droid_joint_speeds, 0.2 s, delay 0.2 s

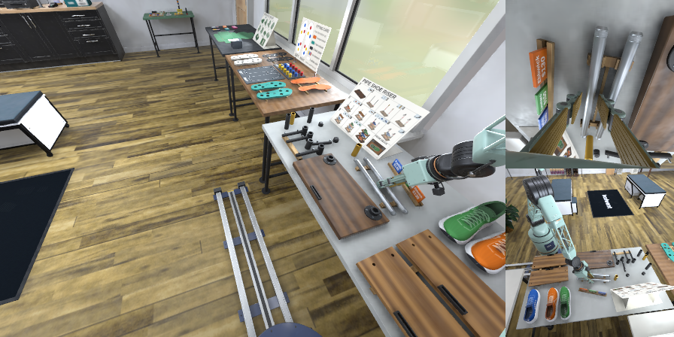R joints 2 45 113 77 18 -120, 843 82 36, 30 30 -90, -70 71 0, 42. Torso joints 23. Base. Head 37 48. Camera 43 258 731, 53 41 -74, 61 -80 0

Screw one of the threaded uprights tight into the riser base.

[0.00, 0.00, 0.00, 0.00, 0.00, 0.00, 0.98, 0.000, 0.000, 0.000, 0.00, 0.00, 0.00]
